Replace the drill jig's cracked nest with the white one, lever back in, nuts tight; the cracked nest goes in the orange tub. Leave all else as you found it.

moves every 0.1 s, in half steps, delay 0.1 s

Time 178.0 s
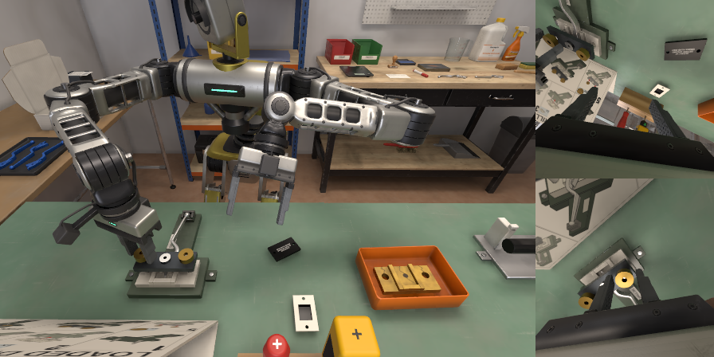C538 R436614333500600500402500520039e392559390 L493595340479576439596526501090e575563382

R500500500500386500500
R500500500500388500500
R500500500500388500500
R500500500500386500500
R500500500500386500500
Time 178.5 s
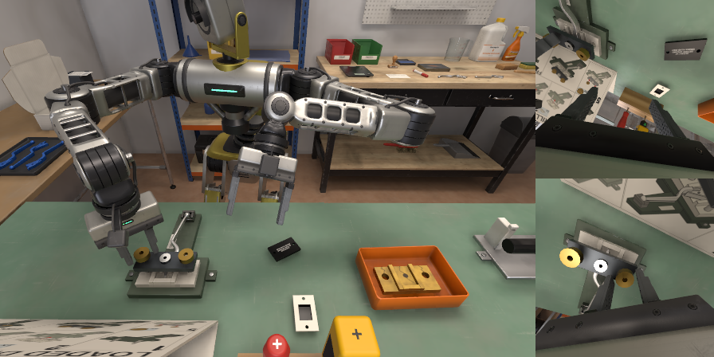C538 R436614333500600500433500425039e392560390 L493595340479576439596526501090e575563382

R500500500500386500500
R500500500500386500500
R500500500500386500500
R500498500500386500500
R500498500500386500500
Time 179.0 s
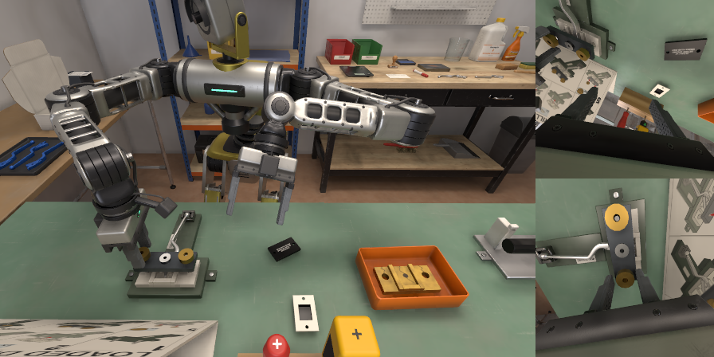C538 R436614333500600500521500402039e392560390 L493595340479576439596526501090e575563382

R500500500500386500500
R500502500502386501500
R500500500502386501500
R500500500500386500500
R500500500500386500500
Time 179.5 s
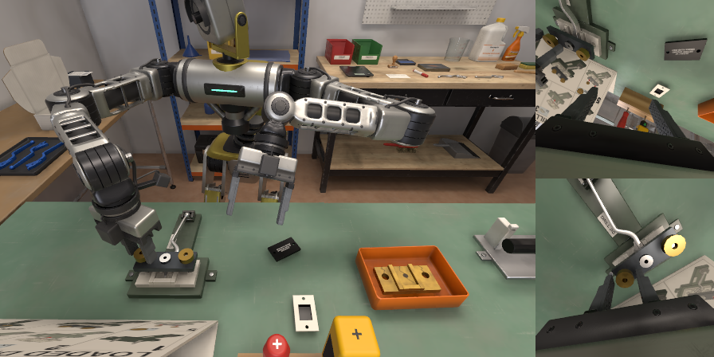C538 R436613333500600500595500469039e392561389 L493595340479576439596526501090e575563382

R500500500500386500500
R500500500500394500500
R500500500500434500500
R500500500500474500500
hold
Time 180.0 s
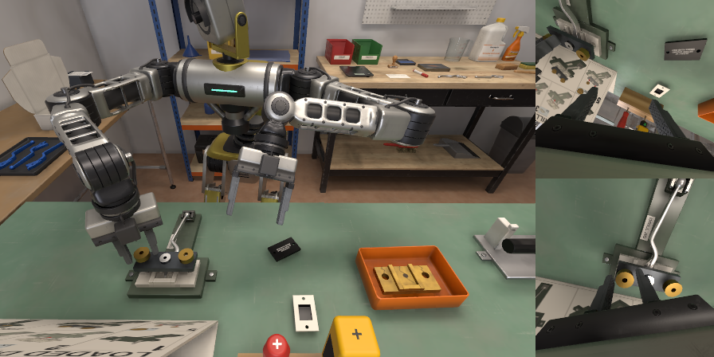C538 R436614333500600500587500549039e392561390 L493595340479576439596526501090e575563382

R500500500500500500462
hold
hold
hold
R500500500500508500500
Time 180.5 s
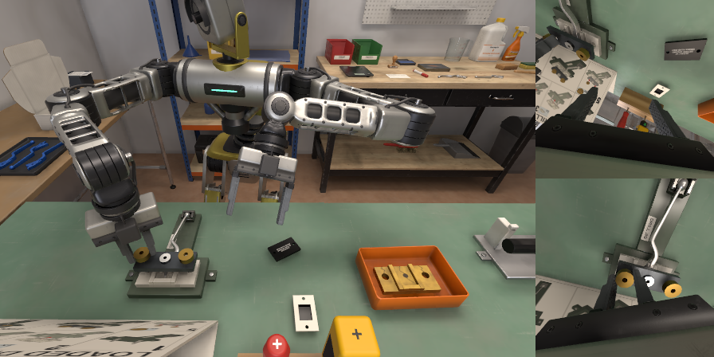C538 R436614333500600500587500549029e392561390 L493595340479576439596526501090e575563382

R500500500500546500500
R500500500500588500500e500494500
R500500500500610500500
R500500500500614500500
R500500500500614500500
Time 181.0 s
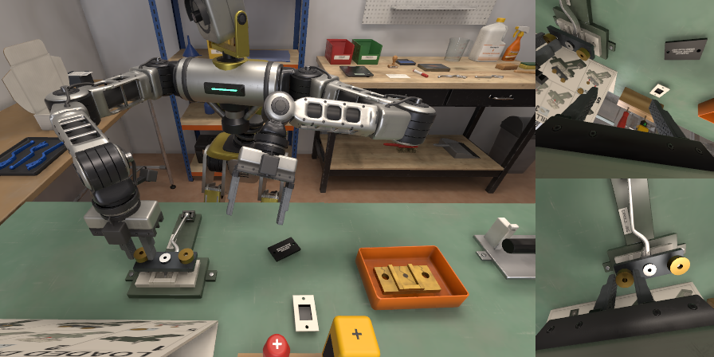C538 R436614333500600500599500487029e392560390 L493595340479576439596526501090e575563382

R500500500500614500500
R500500500500614500500
R500500500500614500500
R500500500500614500500
R500500500500614500500
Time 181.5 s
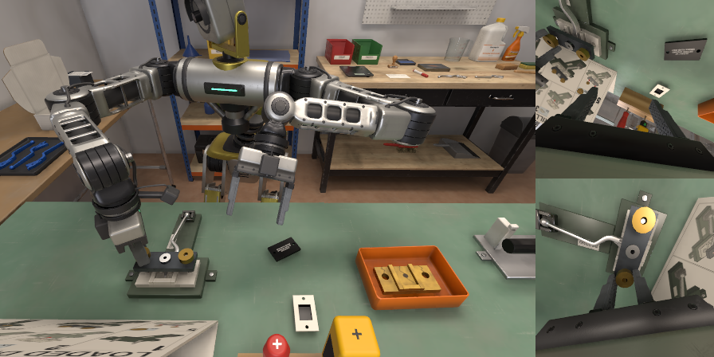C538 R436614333500600500539500408029e392560389 L493595340479576439596526501090e575563382

R500500500500614500500
R500500500500614500500e502492499
R500500500500614500500
R500500500500614500500
R500500500500614500500
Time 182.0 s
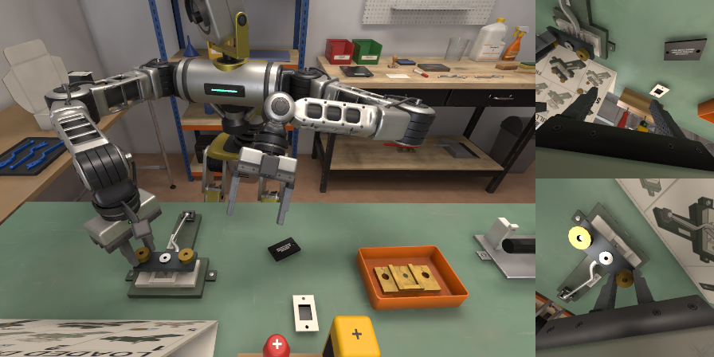C538 R436614332500600500432500427029e392559390 L493595340480576439596526501090e575563382

R500500500500614500500
R500500500500614500500
R499500502500614500500
R499500502500614500500
R500500500500614500500
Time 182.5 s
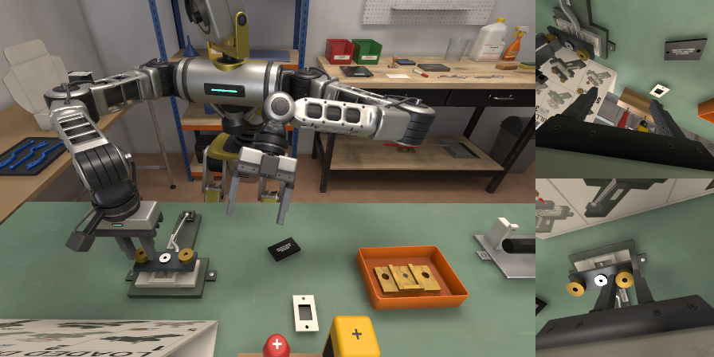C538 R436614332500600500402500522029e392558390 L493595340479576439596526501090e575563382

R500500500500614500500
R500500500500614500500
R500500500500614500500
R500500500500614500500
R500500500500614500500
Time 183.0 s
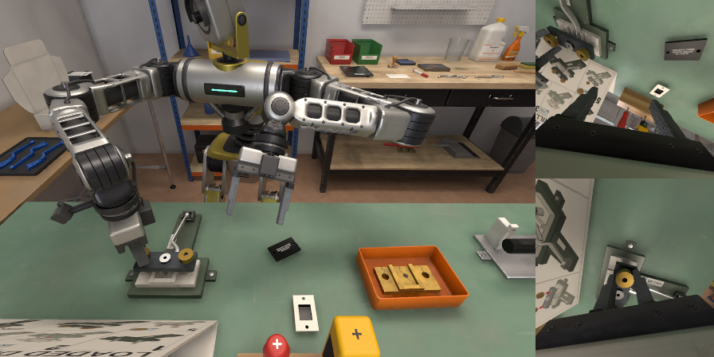C538 R436614332500600500460500592029e392558390 L493595341479576439596526501090e575563382

R502500501500614500500
R502500501500614500500
R502500501500606500510
R500500500500568500500
R500500500500526500500
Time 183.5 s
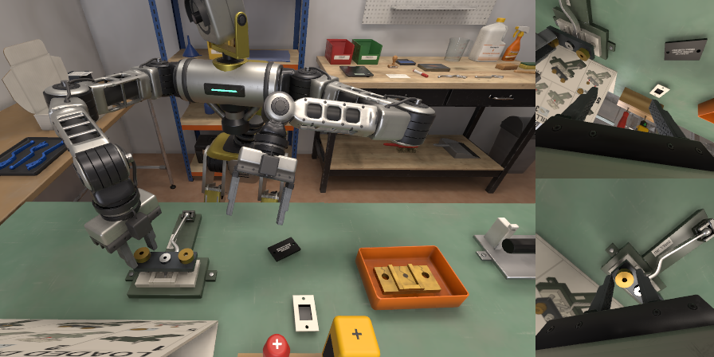C538 R436614333500600500554500584039e392557390 L493595340479576439596526501090e575563382

hold
hold
hold
R500500500500454500500
R500500500500408500500
R500500500500388500500
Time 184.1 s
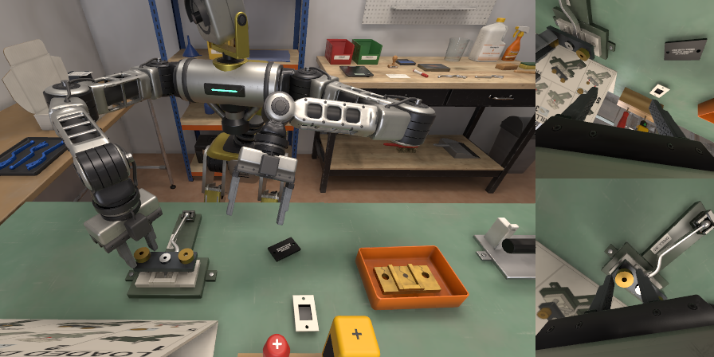C538 R436614333500600500539500592039e392558390 L493595340479576439596526501090e575563382

R500500500500386500500
R500500500500386500500
R500500500500386500500
R498500499500386500500e500496500
R500500500500386500500
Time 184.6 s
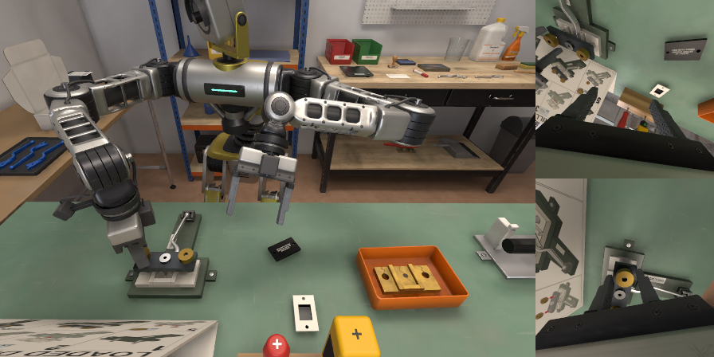C538 R436614333500600500449500586039e392558390 L493595340479576439596526501090e575563382

R500500500500386500500
R500500500500386500500
R500500500500386500500
R500500500500386500500
R500500500500386500500
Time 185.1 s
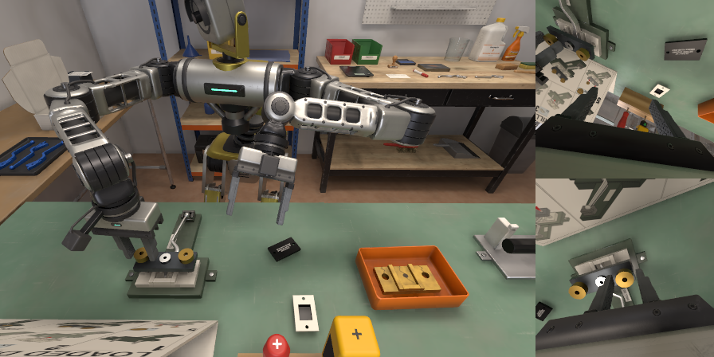C538 R436614333500600500400500499039e392558390 L493595340479576439596526501090e575563382

R500500500500386500500
R500500500500386500500
R500502500500386500500
R500500500500386500500
R500500500500386500500
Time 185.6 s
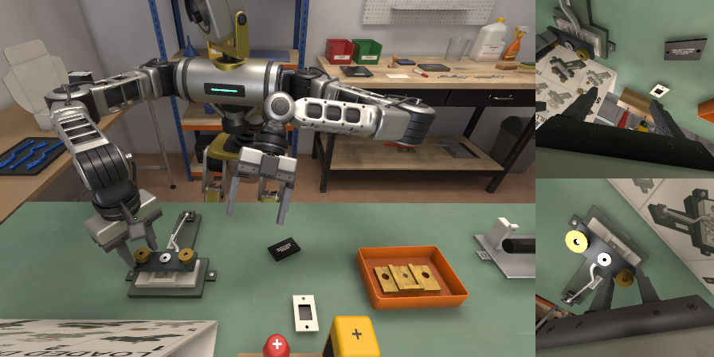C538 R436614333500600500460500408039e392559389 L493595340479576439596526501090e575563382

R500500500500388500500
R500500500500388500500
R500500500500386500500
R500500500500386500500
R500500500500386500500
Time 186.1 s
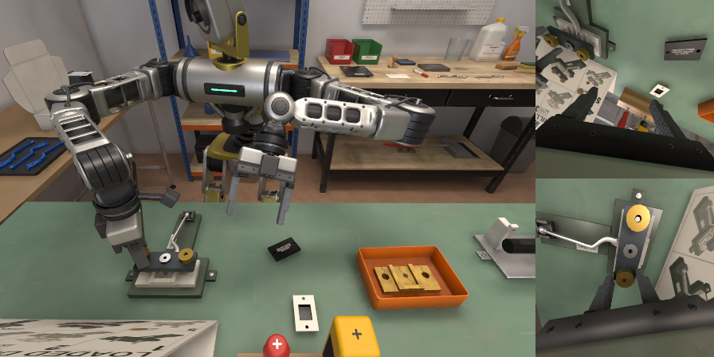C538 R436614333500600500559500419039e392560390 L493595340479576439596526501090e575563382

R500500500502386501500
R500500500502386501500
R500500500500386500500
R500500500500386500500
R500500500500394500500
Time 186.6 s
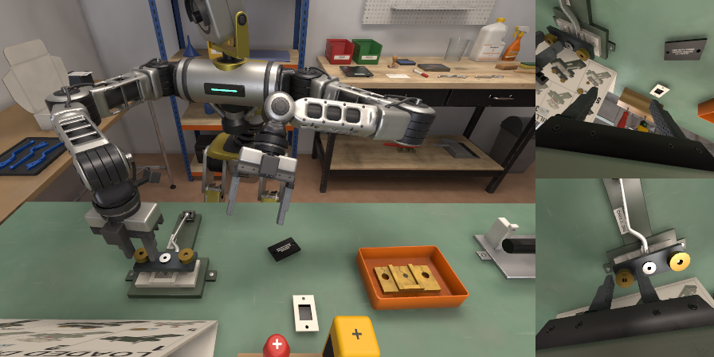C538 R436614333500600500600500510039e392561390 L493595340479576439596526501090e575563382

R500500500500432500500
hold
R500500500500496500500
R500500500500500500461
hold
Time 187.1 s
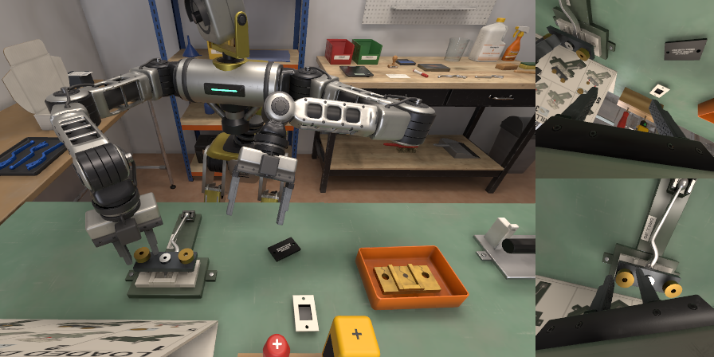C538 R436614333500600500587500549039e392561390 L493595340479576439596526501090e575563382

hold
hold
R500500500500508500500
R500500500500546500500
R500500500500588500500
